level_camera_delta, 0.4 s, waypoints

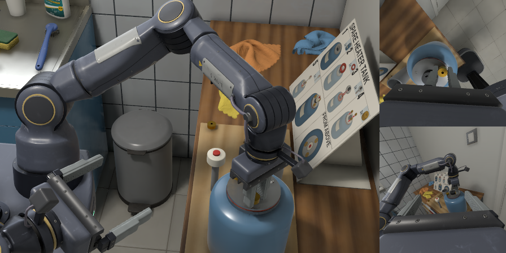R -97 600 537, 70 14 70, 67 21 -71, 110. L 144 782 684, 0 100 0, -79 0 -62, 24. Base. Camera 1773, 1 66 75, 100 -2 0

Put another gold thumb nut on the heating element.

R500500500500500500500 L499500502500500500476 B500500500
